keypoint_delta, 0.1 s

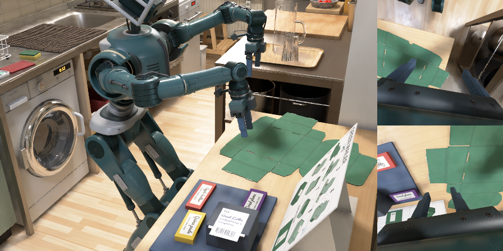R 178 717 1293, 20 98 -9, 41 0 91, 48. L 251 658 1705, 0 100 0, 40 0 91, 110. Base. Camera 1682, -1 47 88, 100 2 0

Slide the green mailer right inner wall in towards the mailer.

R512510491522498530493498465 L500500500 B500500500
